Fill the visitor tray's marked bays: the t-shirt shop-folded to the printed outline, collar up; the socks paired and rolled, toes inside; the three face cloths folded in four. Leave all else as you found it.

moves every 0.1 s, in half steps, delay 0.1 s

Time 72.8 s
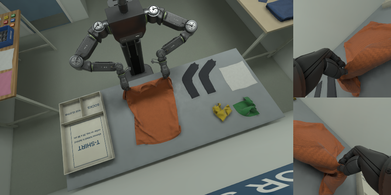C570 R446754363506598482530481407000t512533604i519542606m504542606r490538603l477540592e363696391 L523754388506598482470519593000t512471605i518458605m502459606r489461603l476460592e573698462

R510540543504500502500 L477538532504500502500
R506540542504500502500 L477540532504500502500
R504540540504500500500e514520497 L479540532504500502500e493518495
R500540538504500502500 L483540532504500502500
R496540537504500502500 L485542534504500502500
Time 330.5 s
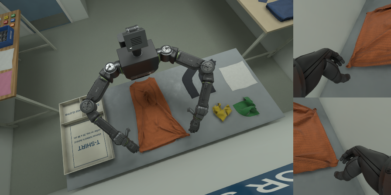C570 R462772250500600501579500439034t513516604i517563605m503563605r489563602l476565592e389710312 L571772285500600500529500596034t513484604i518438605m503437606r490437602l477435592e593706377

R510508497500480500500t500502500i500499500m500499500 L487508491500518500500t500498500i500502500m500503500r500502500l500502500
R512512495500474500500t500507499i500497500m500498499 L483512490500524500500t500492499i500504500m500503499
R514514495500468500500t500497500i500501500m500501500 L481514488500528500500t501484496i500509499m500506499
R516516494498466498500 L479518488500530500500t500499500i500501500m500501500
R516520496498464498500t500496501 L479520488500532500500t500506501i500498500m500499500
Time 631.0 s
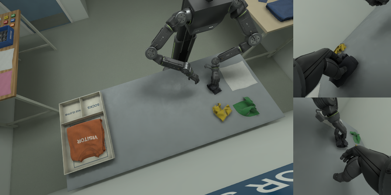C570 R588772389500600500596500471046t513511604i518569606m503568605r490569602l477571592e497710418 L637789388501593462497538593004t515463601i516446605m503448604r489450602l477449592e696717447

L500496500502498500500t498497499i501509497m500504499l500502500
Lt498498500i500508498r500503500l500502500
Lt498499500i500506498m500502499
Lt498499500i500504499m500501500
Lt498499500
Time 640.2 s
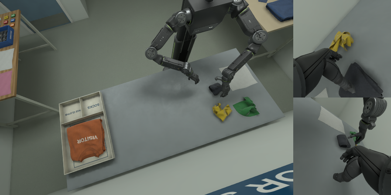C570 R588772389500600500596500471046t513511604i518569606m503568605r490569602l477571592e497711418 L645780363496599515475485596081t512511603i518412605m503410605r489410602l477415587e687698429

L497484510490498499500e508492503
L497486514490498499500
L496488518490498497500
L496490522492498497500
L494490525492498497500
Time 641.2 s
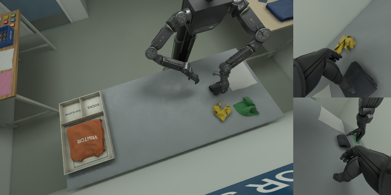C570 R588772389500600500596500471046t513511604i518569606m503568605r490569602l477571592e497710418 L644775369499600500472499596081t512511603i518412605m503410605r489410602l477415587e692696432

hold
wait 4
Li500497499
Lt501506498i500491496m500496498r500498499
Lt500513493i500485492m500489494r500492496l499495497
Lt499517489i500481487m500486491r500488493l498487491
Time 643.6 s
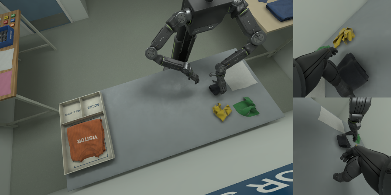C570 R588772389500600500596500471046t513511604i518569606m503568605r490569602l477571592e497711418 L643786374500600500461500592081t513531589i518390590m503390591r489389587l474396572e690703433

L500538502500496500500
L500532502
L500520502
L500510504
hold
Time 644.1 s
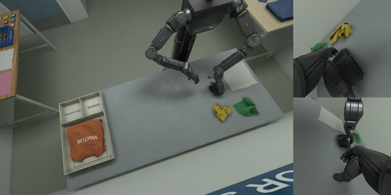C570 R588772389500600500596500471046t513511604i518569606m503568605r490569602l477571592e497711418 L643793375500600501459499591081t513531589i518390590m503390591r489389587l474396571e686709433

hold
hold
Lt500495505i500506505m500505505r500505505l502505506
Lt500490509i500511509m500511509r500511509l502510510
Lt500489508i500512509m500512509r500511509l502511510
Lt500491505i500512508m500513508r500512508l501511509
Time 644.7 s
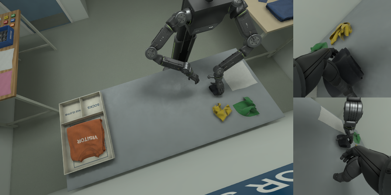C570 R588772389500600500596500471046t513511604i518569606m503568605r490569602l477571592e497711418 L643794375500600500459500591081t513527593i518395594m503394595r489393591l476400576e686709433

Lt500495503i500513508m500513507r500512507l500510507
Lt500497502i500512506m500512505r500512505l500510506
Lt500496502i500512504m500512502r500512503l500508505
Lt500494503i500510502m500509501r500510501
Lt500492504m500505500
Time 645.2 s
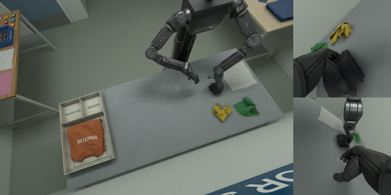C570 R588772389500600500596500471046t513511604i518569606m503568605r490569602l477571592e497711418 L643794375500600500459500591081t513516600i518415605m503415605r489414602l476417588e686709433

Lt500491504m500503500l500499500
Lt500489503l500501500
Lt500484503i500509501m500505500r500506500l501505502
Lt501465502i500521500m500512500r500508500l500507503
Lt502459498i499525498m500515499r500509500l500506502
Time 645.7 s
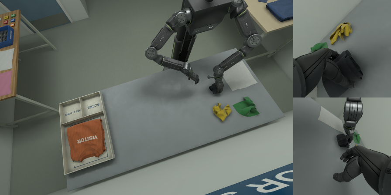C570 R588772389500600500596500471046t513511604i518569606m503568605r490569602l477571592e497711418 L643794375500600500459500591065t513500606i518423606m503422605r489421602l477422591e686709433

Lt501473499i500516498m500511499r500507500l500505501
Lt501489496i500510498m500510499r500510500l500509500
Lt500491494i500518497m500520499r500513500l500513500
Lt500495495i500516498m500517499r500517500l500516499
Lt500499498i500511499m500511500r500518500l500517500
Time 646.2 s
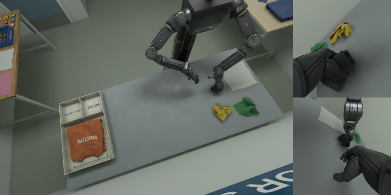C570 R588772389500600500596500471046t513511604i518569606m503568605r490569602l477571592e497711418 L643794375500600500459500591020t514474605i518443605m503440604r489434602l477434592e686709433

Lt500500499i500506499r500515500l500514500
Lt500499500i500504499m500501500
Lt499498500
L500500500t499498500i500503500
Lr500503499l500501500
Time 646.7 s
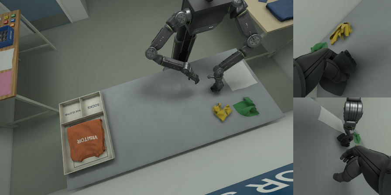C570 R588772389500600500596500471046t513511604i518569606m503568605r490569602l477571592e497711418 L643794375500600500459500591020t514482604i518449605m503450605r489453603l477453592e686709433

Ll500501500
Lm500501500l500502500
hold
hold
Lr501502500
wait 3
Lt499497500i500500499m500498501r500498500l500496500
Lt499498500i500495500m500492501r500490500l500492500
Lt499499500i500491500m500489501r500485500l500485500
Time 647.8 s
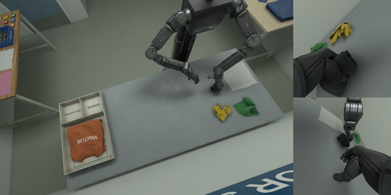C570 R588772389500600500596500471046t513511604i518569606m503568605r490569602l477571592e497711418 L643794374500600500459500591021t513483605i518448606m503450605r489454603l476454592e686709433

Li500492500m500491500r500488499l500490500
Li499494499r500492499l501493500
Lr500497499l501495499
Lr500499500
Lt499498500
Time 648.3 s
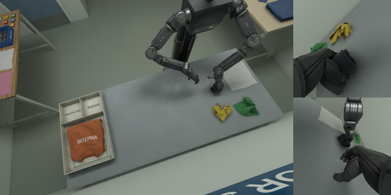C570 R588772389500600500596500471046t513511604i518569606m503568605r490569602l477571592e497711418 L643794374500600500459500591032t513483605i518438605m503440605r489439602l477440592e686709433

Lt500498499i500501500
hold
Lt500499499i501502500
Li501502500
Lt500497500i500501500m500501500r500505500l500505500
Lt501492499i500503500m500503499
Lt501488498i500505499m500504499
L502494502t501491498r500503500l500503500e500492496
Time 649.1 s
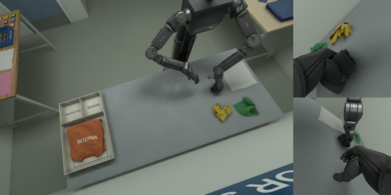C570 R588772389500600500596500471046t513511604i518569606m503568605r490569602l477571592e497711418 L643794374500600500459500591028t513480604i518439605m503440605r489442602l477440591e686709433

L502488502t500496500i500502500r500503500e502488496
L500480502t500499500l500503500e504486496
L500476504t499501500e506486497
L500472504r500502500
L501470506i500501500l500501500
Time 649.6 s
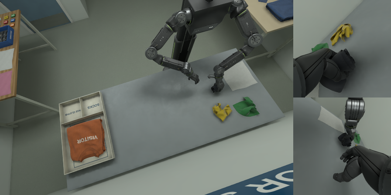C570 R588772389500600500596500471046t513511604i518569606m503568605r490569602l477571592e497710418 L643791374500600500459500591022t513476604i518440605m503443605r489445602l477444591e687707433

L501468506t500500501
L499466508
L501466508500502500500
L501466508m500501501r500501500l500501500
L501470510
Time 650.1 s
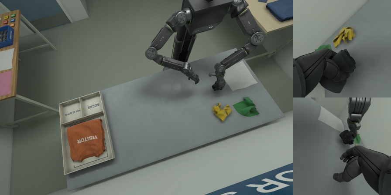C570 R588772389500600500596500471046t513511604i518569606m503568605r490569602l477571592e497710418 L643784375500600500459500591025t513479605i518440605m503443605r489446603l477445591e690703433

L501474512500502500500r500502499
L501478510m500501500l500501500e508484499
L501482508e506484497
L501488506l500501500
L500494504
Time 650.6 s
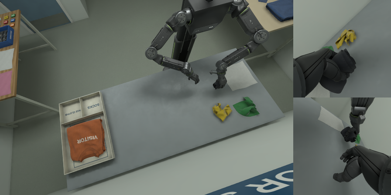C570 R588772389500600500596500471046t513511604i518569606m503568605r490569602l477571592e497710418 L643779377500600500461500592024t513479605i518440605m503444605r489447602l477446591e692700433

hold
hold
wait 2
R498494502 L501494508500502500500
R496488500 L503488512
R492480499500502500500 L506482520500504500500
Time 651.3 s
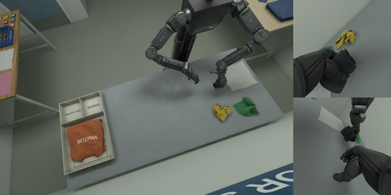C570 R588772389500600500596500471046t513511604i518569606m503568605r490569602l477571592e497710418 L643778378500600500461500592024t513479605i518440605m503444605r489448602l477446591e692699433

R490476499 L506476523500506500500
R486472497 L507472529500508500500
R486470497500502500500 L507470531500508500500
R484466498 L509468531500508500500
R484466498500504500500 L509468531500508500500
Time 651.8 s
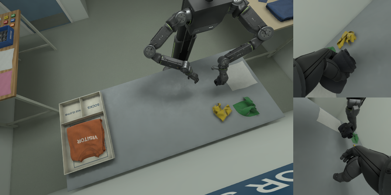C570 R586767388500600500595500470046t513511604i518569606m503568605r490569602l477571592e494707418 L644773382500600500465500594024t513479605i518440605m503444605r489448602l477446591e697696436

R486468497 L507470531500508500500
R488472497 L507472529500508500500
R490476499 L506478523500506500500e517480510
R492482499 L506482520500506500500
R494488501
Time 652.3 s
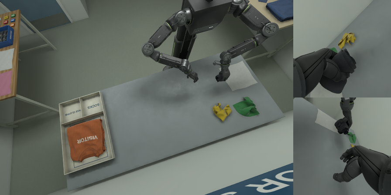C570 R582760387500600500595499468046t513511604i518569606m503568605r490569602l477571592e492703420 L646767389500600500471500596024t513479605i518440605m503444605r489448602l477446591e702692439

R498494500500502500500
R500498502
hold
hold
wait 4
B500499500
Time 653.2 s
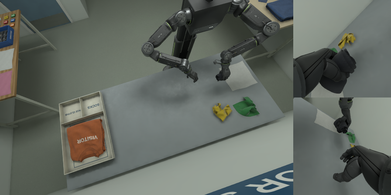C570 R582760387501600500594499467046t513511604i518569606m503568605r490569602l477571592e491702420 L646766390500600500472500596024t513479605i518440605m503444605r489448602l477446591e703691440

B500498500
B500496500
B499495500
B499493500
B499492500
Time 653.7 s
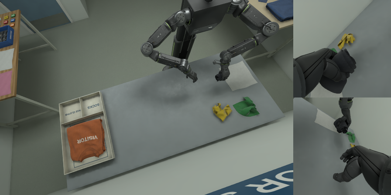C570 R580760386500600500594500467046t513511604i518569606m503568605r490569602l477571592e490702420 L645766389500600500472500596024t513479605i518440605m503444605r489448602l477446591e702691440

B499491500
B499490500
B499490500
B498490501
B498490501
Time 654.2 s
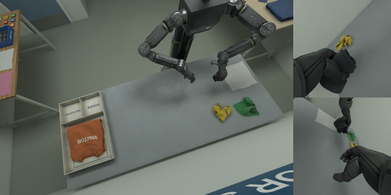C570 R575760386501600500594499467046t513511604i518569606m503568605r490569602l477571592e485702419 L639766388500600500472500596024t513479605i518440605m503444605r489448602l477446591e697691439

B499490500
B499490500
B499491500
B499492500
B499494500
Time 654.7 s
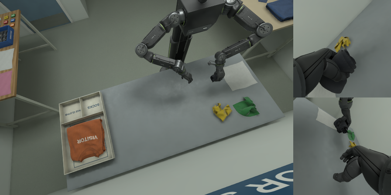C570 R570760385501600500594499467046t513511604i518569606m503568605r490569602l477571592e480702418 L634766388500600500472500596024t513479605i518440605m503444605r489448602l477446591e692691438

B499495500
hold
B500498500
hold
B500498500
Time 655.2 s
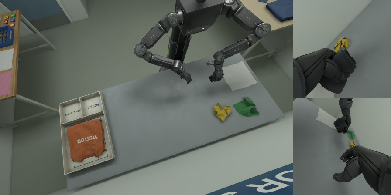C570 R568759385501600500594499467046t513511604i518569606m503568605r490569602l477571592e477702418 L632766388500600500472500596024t513479605i518440605m503444605r489448602l477446591e690691438

B500497500
B499495500
B499494500
B499493500
B499492500
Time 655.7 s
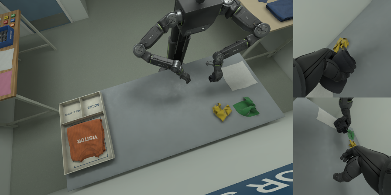C570 R566759384500600500594499467046t513511604i518569606m503568605r490569602l477571592e475702417 L630766387500600500472500596024t513479605i518440605m503444605r489448602l477446591e688691438

B499490501
B499490501
B499490500
B498490500
B498490500
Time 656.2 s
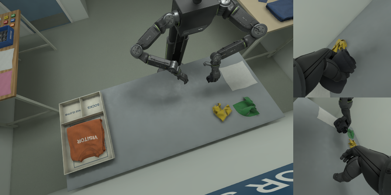C570 R561760383501600500595499467046t513511604i518569606m503568605r490569602l477571592e471702416 L625766386500600500472500596024t513479605i518440605m503444605r489448602l477446591e683691437

B499490500
B499491500
B499492500
B499494500
B500495500
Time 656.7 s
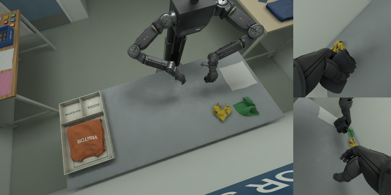C570 R556760383501600500595499467046t513511604i518569606m503568605r490569602l477571592e466702416 L620766386500600500472500596024t513479605i518440605m503444605r489448602l477446591e678691437

B500497500
hold
B500499500
B500498500
B499497500
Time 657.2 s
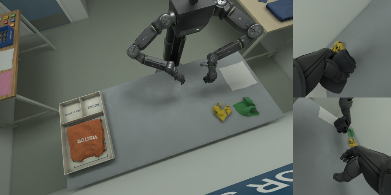C570 R555760382500600500595500467046t513511604i518569606m503568605r490569602l477571592e464702415 L619766385500600500472500596024t513479605i518440605m503444605r489448602l477446591e676691436

B499495500
B499493500
B499492501
B499492501
B499491500
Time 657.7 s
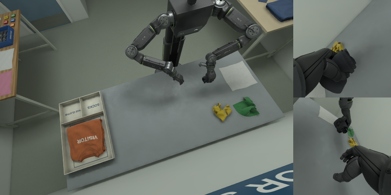C570 R552760382501600500595499468046t513511604i518569606m503568605r490569602l477571592e461702415 L616766385500600500472500596024t513479605i518440605m503444605r489448602l477446591e674691436

B499490500
B499489500
B499490500
B498490500
B498491500
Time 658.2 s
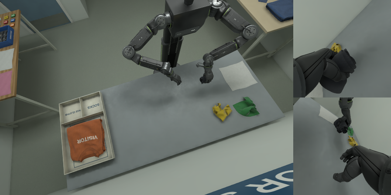C570 R547760381501600500595499468046t513511604i518569606m503568605r490569602l477571592e456702414 L611766384500600500472500596024t513479605i518440605m503444605r489448602l477446591e668691435

B499491500
B500492500
B499494500
B499496500
B500497500
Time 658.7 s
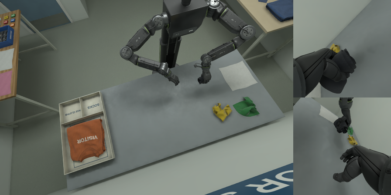C570 R542760380501600500595499468046t513511604i518569606m503568605r490569602l477571592e452702413 L607766384500600500472500596024t513479605i518440605m503444605r489448602l477446591e664691434

hold
B500499500
B499498500
B499496500
B499495500
